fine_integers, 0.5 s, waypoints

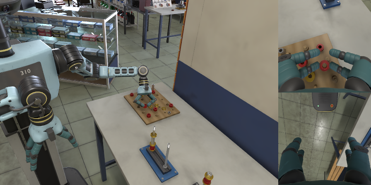R 412 -8 292, 0 0 -100, 0 100 0, 112, tips 19 -66 131, 19 66 131, -19 66 131, -19 -66 131. L 240 574 56, 53 -34 -78, -54 -84 0, 18, tips 19 17 109, 19 -17 109, -19 -18 110, -19 18 111. Base. Camera 883 -94 802, -60 57 -57, 67 74 3
41177,-802,29214,-4,-31396,32,11170,1861,-6584,13116,1857,6569,13122,-1857,6569,13122,-1857,-6568,13122,24001,57359,5648,26836,-7951,9473,1771,1857,1685,10915,1857,-1706,10899,-1857,-1828,11045,-1857,1822,11054,0,0,0

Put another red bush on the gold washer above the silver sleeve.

41177,-810,29213,-8,-31401,22,11170,1861,-6583,13116,1857,6567,13123,-1857,6567,13122,-1857,-6567,13122,33599,51209,13999,28784,-3156,10203,1773,1857,1700,10923,1857,-1715,10875,-1857,-1438,10749,-1857,1421,10754,4,5,1
